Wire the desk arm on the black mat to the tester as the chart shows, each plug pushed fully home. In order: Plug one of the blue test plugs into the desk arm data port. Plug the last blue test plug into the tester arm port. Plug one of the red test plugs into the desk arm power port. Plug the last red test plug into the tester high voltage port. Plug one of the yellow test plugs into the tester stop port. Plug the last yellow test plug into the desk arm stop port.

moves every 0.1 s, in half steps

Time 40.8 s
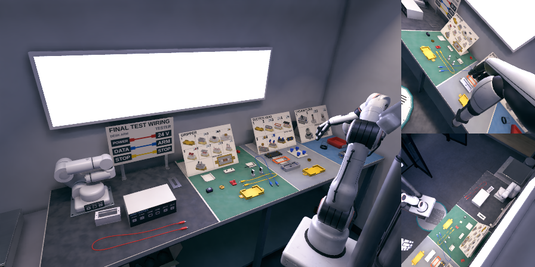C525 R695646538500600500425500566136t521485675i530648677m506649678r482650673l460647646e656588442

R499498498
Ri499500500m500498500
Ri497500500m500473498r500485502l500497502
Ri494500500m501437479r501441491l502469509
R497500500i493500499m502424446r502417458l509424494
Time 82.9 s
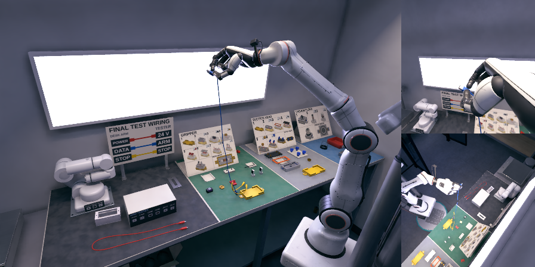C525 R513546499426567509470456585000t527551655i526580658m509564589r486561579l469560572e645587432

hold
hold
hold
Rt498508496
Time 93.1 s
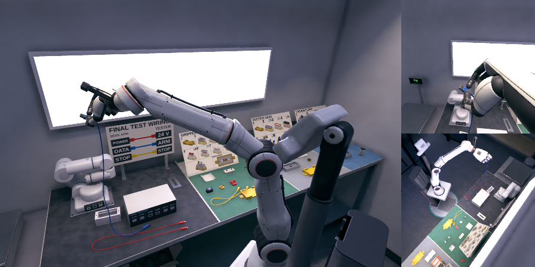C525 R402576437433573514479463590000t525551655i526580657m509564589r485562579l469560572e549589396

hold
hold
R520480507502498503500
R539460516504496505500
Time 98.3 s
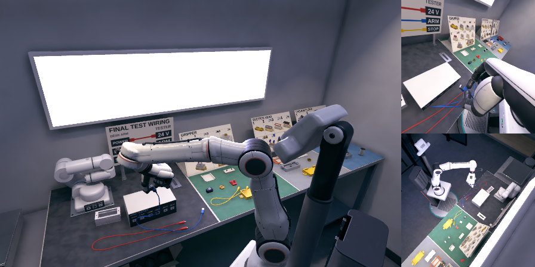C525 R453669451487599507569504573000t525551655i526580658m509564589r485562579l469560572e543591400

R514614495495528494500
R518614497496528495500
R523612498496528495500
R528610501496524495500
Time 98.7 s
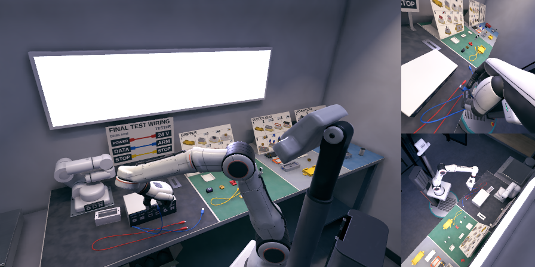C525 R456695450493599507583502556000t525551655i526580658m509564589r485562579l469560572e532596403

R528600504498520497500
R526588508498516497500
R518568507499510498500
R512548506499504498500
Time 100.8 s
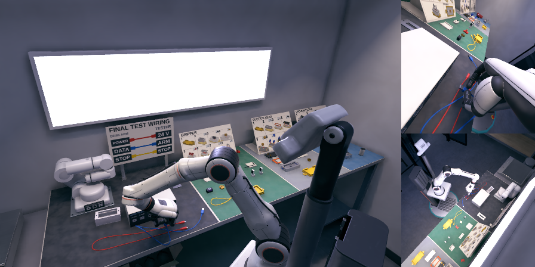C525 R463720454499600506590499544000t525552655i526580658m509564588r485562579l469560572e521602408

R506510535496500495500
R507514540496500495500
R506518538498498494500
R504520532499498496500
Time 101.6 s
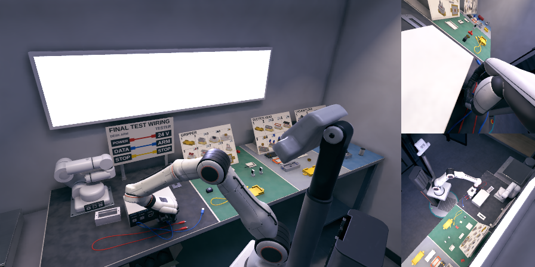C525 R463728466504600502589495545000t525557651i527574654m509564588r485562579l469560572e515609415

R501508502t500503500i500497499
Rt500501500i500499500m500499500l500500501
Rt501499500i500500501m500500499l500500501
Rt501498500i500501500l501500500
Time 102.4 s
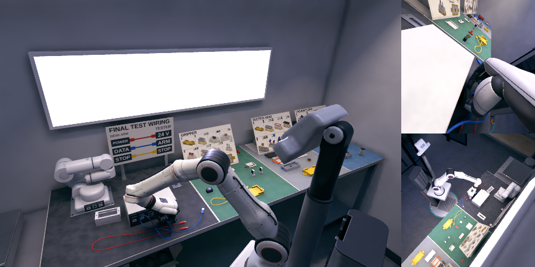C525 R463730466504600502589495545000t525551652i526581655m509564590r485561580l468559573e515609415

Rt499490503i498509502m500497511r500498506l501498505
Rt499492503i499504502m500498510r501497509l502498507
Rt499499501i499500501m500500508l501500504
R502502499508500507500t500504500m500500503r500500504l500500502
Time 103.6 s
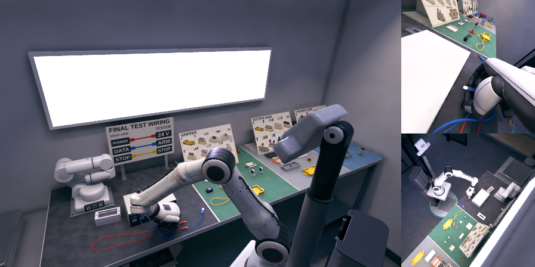C525 R463732466491598518589500545003t524549654i526585656m509561603r486557592l470556583e518605410

Rr500500496
Rt500500501i500499500m500500495r500500496l501501496
Rt499498502i499502502r500500496l500500497
Rm500501499r500501498l500500499
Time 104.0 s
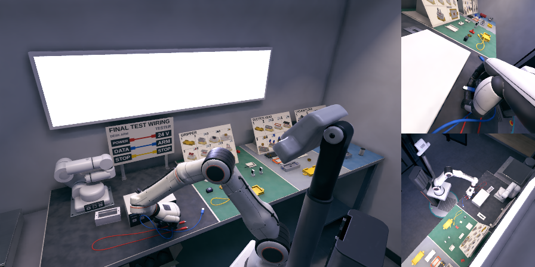C525 R463732466491598518589500545001t525550653i526583656m509561597r486557587l470557578e518605411

R504498499t500499500i500501500m500500501r500501500l500500501
R504494499t500500499i500500499m500500502r500500502
R508486497500496500500t500499499i500500499
R511476492501490502500t500498500i500502500m500500503r500500503l500500502
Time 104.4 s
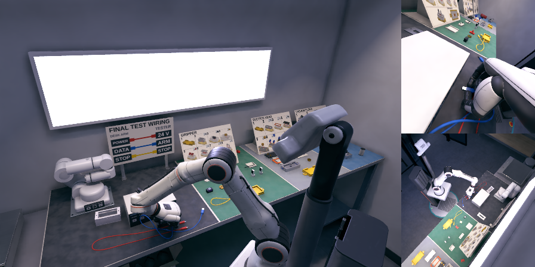C525 R463731465491598518589500546002t525549653i526584655m509561599r486557588l470557579e519604410

R515474486501484502500t500497501i500503501m500500503r500500503l501499503
R521478482500478500500i499503501m500500503r499500503l501498504
R521488484500480500500t500498501m500500503r499500503l500499503
R514494489500486500500t500499501m500500503l500500502
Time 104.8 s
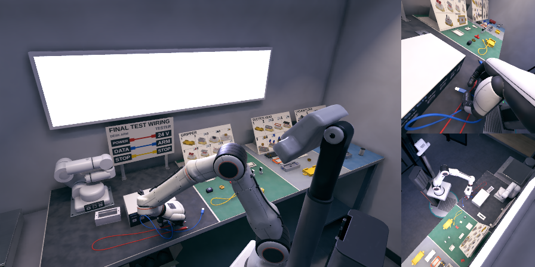C525 R467727462487598517580500559007t524546654i525588656m509561603r486557593l470555583e527599406

R508498494500492500500m500501503
hold
hold
Rl500500501
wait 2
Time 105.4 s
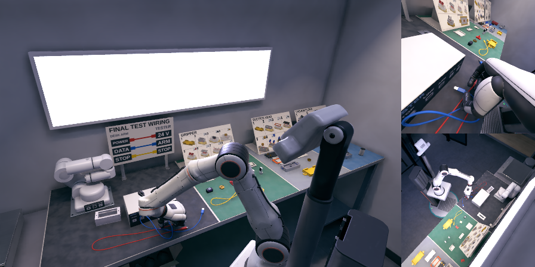C525 R467727461487598516579500561008t524546654i525588656m509562605r486557594l469556585e529598406

hold
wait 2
R493498508493504488500
R484500515485506476500
R482508516483508478500
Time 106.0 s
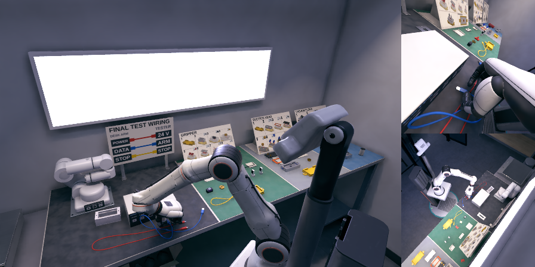C525 R466727462496599511580497560008t524546654i525588656m509562605r486557594l469556585e524601408

R488512514487508482500
R495512506492506489500
R498510501494506495500
R499506498496512501500
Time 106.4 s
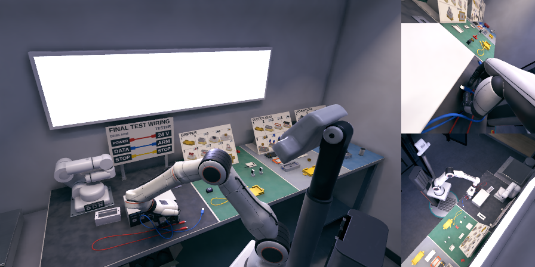C525 R464730463506600503584493554008t524546654i525588656m509562605r486557594l469556585e516607412

R496500498494516502500
R490494497491512504500
R489490496488504507500t500501500i500498500
R492490496484502509500t500502499i500498499l501500499
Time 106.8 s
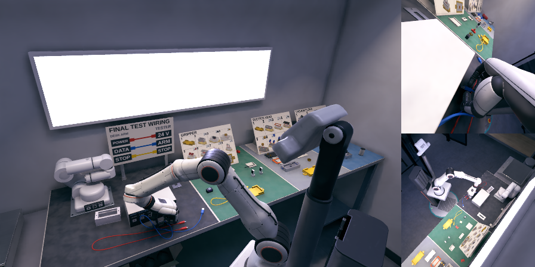C525 R462729462503600495587500548007t524546654i525588656m509562605r486557594l469556585e515609414

R493490498484504512500t501506498i501494498m500500496r500500496l501500497
R494492499484504509500t501511496i502490496m500500495l501501496
R495494496488504507500t501513495i502488495m500500495r500500496l501501496
R496500498489504506500t501511496i502490496m500500496r500500496l501501496
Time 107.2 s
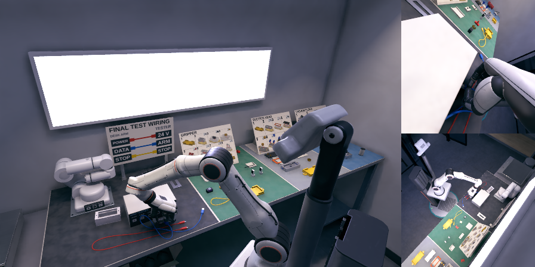C525 R460728461497599486589509545000t526557651i527578653m509562600r486557590l470557581e517608416

R496504498492502503500t499493504i499504504m500500506r500500504l500499504
R498504501497502500500t499497505i499501505
R503504500500502497500t499499504i499500504r500500505
R510506503502500496500t500504501i500498502
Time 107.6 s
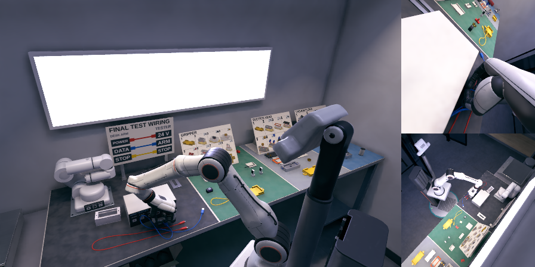C525 R459729461497599483590510543000t525556655i527576655m509561605r486557594l469556584e516609418

R514506505502498496500t500505500i500497501
R515504504508496497500t500505499i500497501
R514504502514494499500t500497499i499506502
R517504500516492505500t500495499i498510502
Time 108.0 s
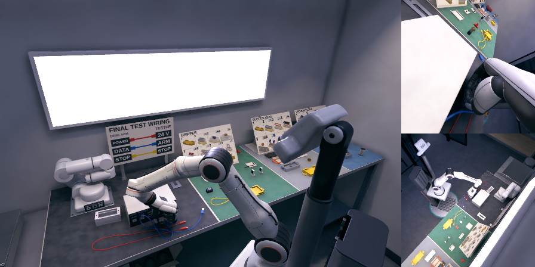C525 R461729462498600490588506547000t524555655i527575655m509562606r486557594l469556585e517608416

R521504502515492514500i498512502
R521506504507494530500i498511503
R514508502498494541500i499508502
R501504494500492533500i499503501
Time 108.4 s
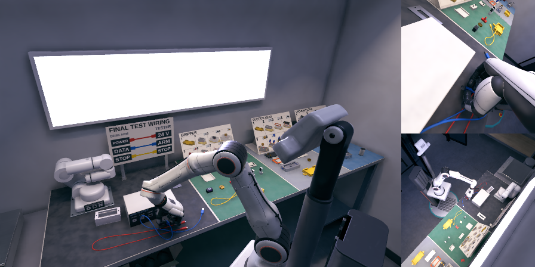C525 R463730463476597494582524552002t524551655i525587657m509562606r486557594l469556585e528599413

R489496488509492516500t500496500i500501500
R485502486525492496500
R489508488532494483500t500497500i500499500
R490508490529496478500i500498499
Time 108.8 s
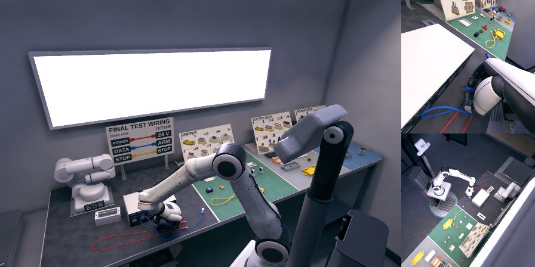C525 R460731461480598509579510560006t524547655i525587657m509562606r486557594l469556585e527599408

R494508495521496482500
R496506498513498488500
Rt500503500i500497500
Rt500504500i500495500
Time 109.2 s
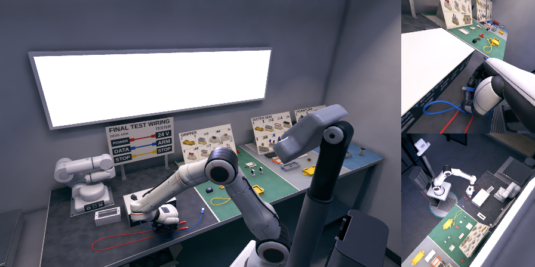C525 R459732461487598517579500562004t524549654i525585657m509562606r486557594l469556585e521603407

Ri500499500
R504496502t500499500i500499500
R504488502t501505498i501494497m500500498r500500498l501500498
R504478502t502512495i503487494m500499495r500500496l501500496
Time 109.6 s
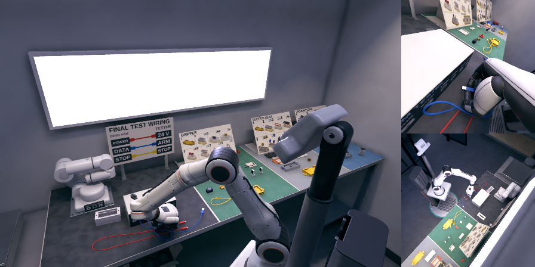C525 R459730461487598517579500561000t524551654i526582656m509562604r486557593l470556583e521602407

R503470500t502512495r500500496
R503464500t501506497i501493497m500500495r500500496l501501496
R503464500t500505498i500495498m500500495r500500496l501501496
R503472500r500501496
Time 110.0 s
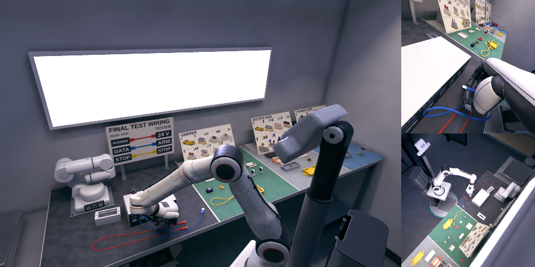C525 R459723461487598517579500561000t525553653i526580656m509561597r486557587l470557578e525600406

R503484500i501494497m500500496r500501496l500501497
Rm500500496r500501496l500501497
Rm500500496r500501496l500501497
Rm500501496r499501497l500501497
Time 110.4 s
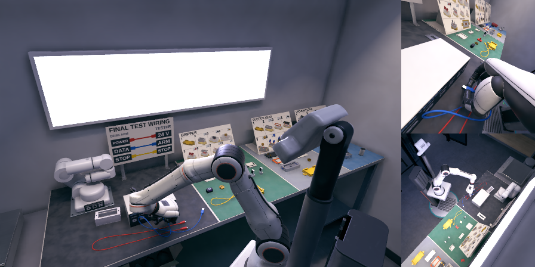C525 R459722461487598517579500561000t525552653i526581656m509561592r486558582l470558574e526599406

Rr499501497
R503494500
R503478500m500502498r500502499l500501499
R502458499500498500500
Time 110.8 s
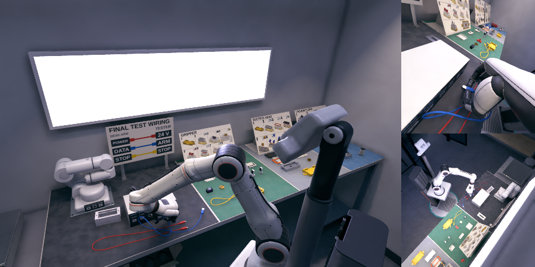C525 R459719461487598517579499562000t525552653i526581656m509563589r486560580l469559572e526599405

R502436496498496501500
R501424494498494501500i501493496r499502499
R500426493500492500500t501508497i502491496
R496438491500490500500t501509496i502490495
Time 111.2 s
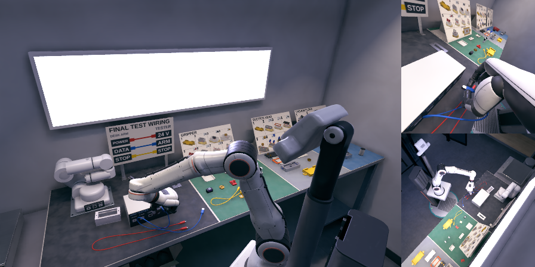C525 R458704460486598515575500566000t525553653i526580656m509564589r485561579l469560572e535595403

R496454491500490500500t501511495i502488494
R498472494499492498500t501513494i502487492
R500486497t502514493i503486491
R502496499500498500500t501510496i502489494
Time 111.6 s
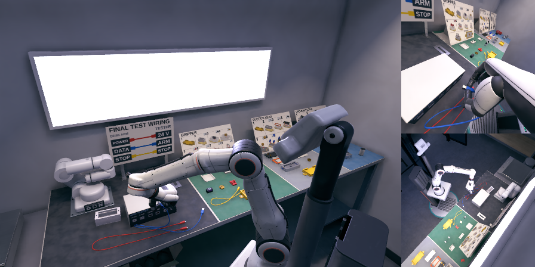C525 R457698458486598514572500569000t524553653i526580656m509564589r485561579l469560572e538593402

Rt501505498i501494497m500500499r500501499l500500499
Rr500500499
Rl501500500
Ri501494497m500500501 B502504500
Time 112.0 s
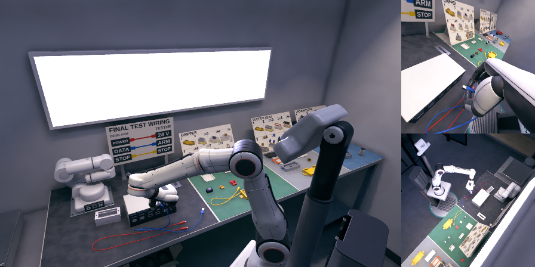C525 R457698458486598514571500570000t525552653i526580656m509564588r485561579l468560571e538593402

B505512500
B509522500
B512532500
B516540500
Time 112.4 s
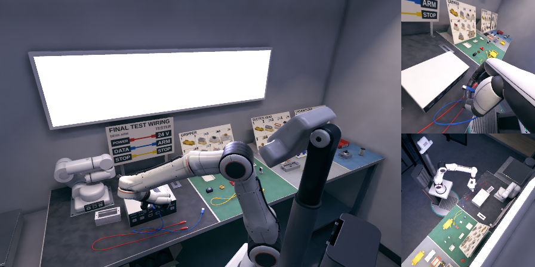C525 R447698453485598514571501570000t525552653i526580656m509564589r485561579l469560572e530593397

B519547500
B521553500
B522557500
B524560501
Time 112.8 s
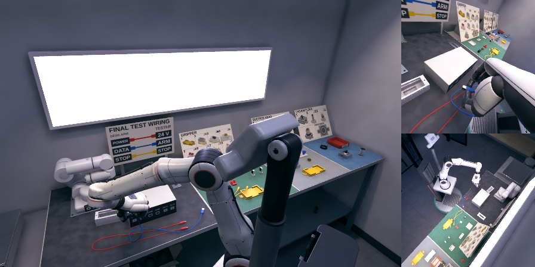C525 R424698441485598514571500570000t525552653i526580656m509564589r485561579l469560572e508593386

B525561501
B525562500
B524560500
R503498500 B522555500
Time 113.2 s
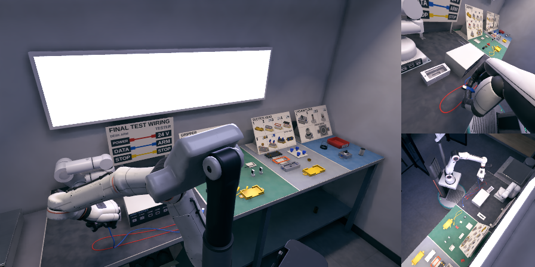C525 R398698429486598514571500570000t525552653i526580656m509564589r485561579l469560572e482593374

B520550500
B517543500
B514535500
B510526500
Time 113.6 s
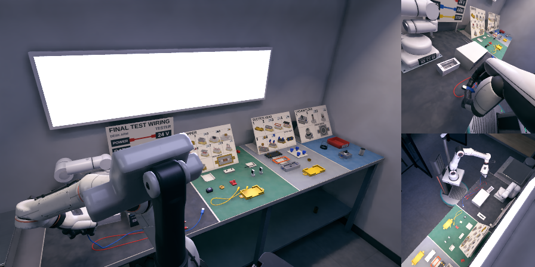C525 R381698420486598514572500570000t525552653i526580656m509564589r485561579l469560572e463593364

B507518500
hold
hold
hold
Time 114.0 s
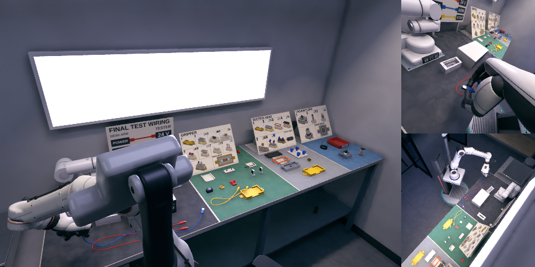C525 R378698419486598514572500570000t525552653i526580656m509564589r485561579l469560572e459593362

hold
hold
R492508509500492500500
R483518520500484500500
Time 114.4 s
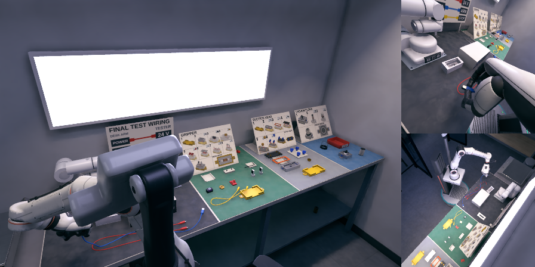C525 R376700420485598514568500573000t525552653i526580656m509564589r485561579l469560572e459593362

R472532529500478500500t500506498i501493496
R462540533501472502500t501508497i502491495
R459548536501470502500t501509496i502490494
R464552535501472502500t501511495i502488493
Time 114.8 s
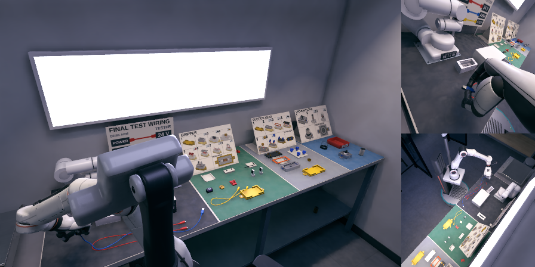C525 R369708426484598511555500584000t525552653i526580656m509564589r485561579l469560572e453596365

R467556532501474502500t501513495i502487493
R470560527502476503500t502514494i503486492
R477562522502480503500
R484558515502486503500t502514494i503484492
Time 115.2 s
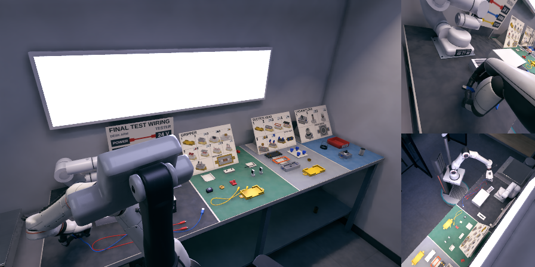C525 R362724433482598508538500592000t524553653i526580656m509564589r485561579l469560572e446600369

R493550508
R500538503500498503500
R501524502
R501512502501500502500
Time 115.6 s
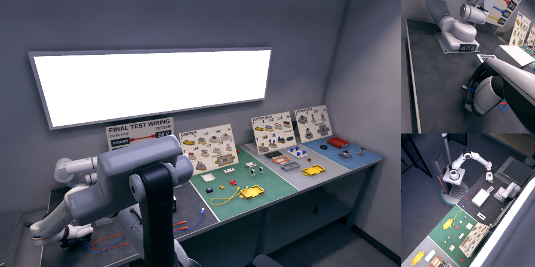C525 R361732433481598507536500593000t524553653i526580656m509564589r485561579l469560572e442603371

R503506500t502513494i503486492
Rt501508496i502491495
R503500500t500503499i500497499
Rt500499500i499500500l500500501
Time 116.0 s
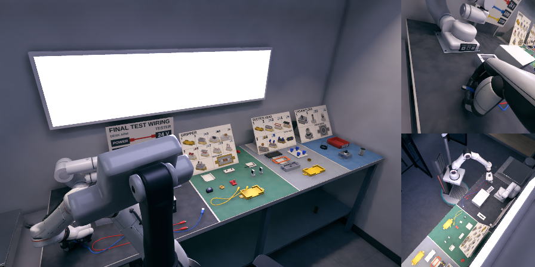C525 R361732433481598508536500593000t524552654i526580656m509564589r485561579l469560572e441604371

Rt500499500i500501500l500500501
Rt500499500i500502500l501500500
Rt500498500i500502500l501500500
Rt500495501i499506500m500499503r500499502l501499501
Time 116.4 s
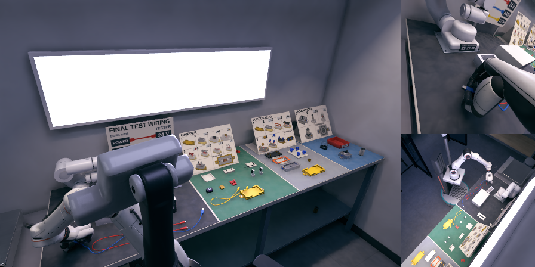C525 R361732433481598508536500593002t524550653i526582656m509564589r485561579l468560572e441604371

Rt500494501i499507500m500499508l500500504
Rt500493501i499507500m500499508r500497509l501498505
Ri499504501m499500509r500498505l501497508
Rt500495502m499499508r500498509l501498505
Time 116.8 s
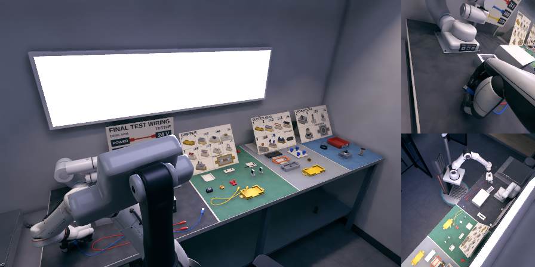C525 R361732433481598508536500593010t524545653i525589656m509563598r486558586l469557578e441604371

R502502499m500498505r500499507
R502504499t500499502i500500501m500500504r500499506l501499505
Rt500503500i500499500l501499504
Rt501506499i501496499m500501498r500501498l501500500
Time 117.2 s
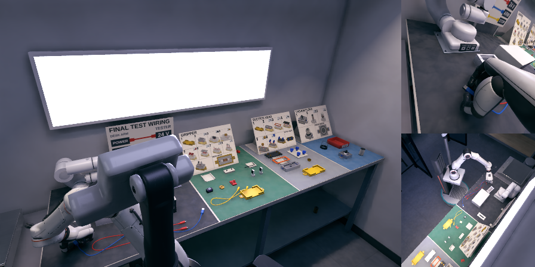C525 R361732433481598508536500593009t525545654i525590656m509562605r486557593l469555584e441604371

Rt501510497i501492497m500500495r500500496l501501496
R501504502t500509497i501491497r500500496
Rt500506498m500500495r500500496l501501496
R504492502t500500501i500500501m500500496r500500496l501501497
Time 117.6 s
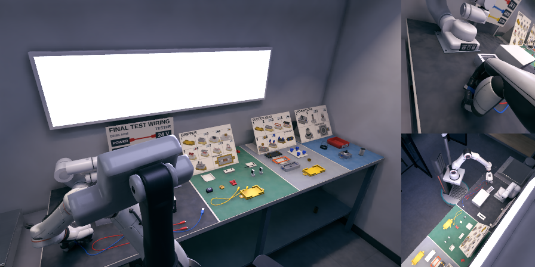C525 R360733433481598508536500593000t525552652i526584654m509562598r486557588l470557579e441604371

R504478502500498500500t500497502i499503502m500500496r500501496l501501497
R509456508500494500500m500501497r500501497l500501497
R514436519500490497500t500500501i500500501m500501500r500501499l501500500
R524430532500482493500t500499500i500499500m500500503r500500502l500499502
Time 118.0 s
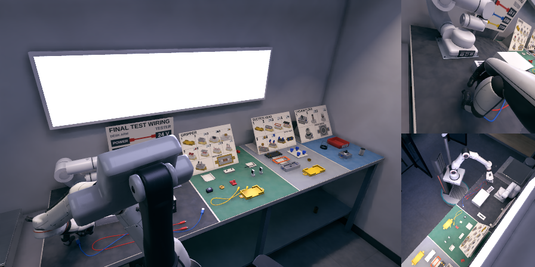C525 R362722436482598507530499595003t525550654i525586656m509562595r486558585l470558577e446600371

R532432546498474491500i500500499m500498505r500500504l501498504
R539436558500468490500t500493500i499507500m500498505r499501505l501498504
R545444566500464490500t499487501i498512500m500499505r499501504l501498504
R548456571500460487500t498483503i497516504r500500503l500500503
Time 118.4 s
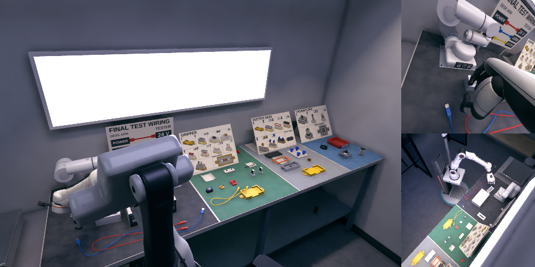C525 R371710449489599502505499600017t524540655i524595656m509560602r486558591l470555582e459594372

R551466575500458487500t496483512i497516514m500502504r500500502l500500502
R548478574502460489500t497486518i498511519r500499502l500500502
R545488566502464489500t501485517i499514515r500499502
R537498552501470492500t502489510m500500501
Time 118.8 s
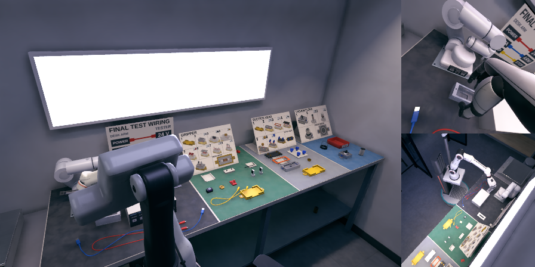C525 R381706465498600500475500597049t522519675i521615677m509562605r486557593l470555584e466593375

R526506538501478494500t501494504
R517510522502488496500
R509508508502496499500t499499500
Rt499499500
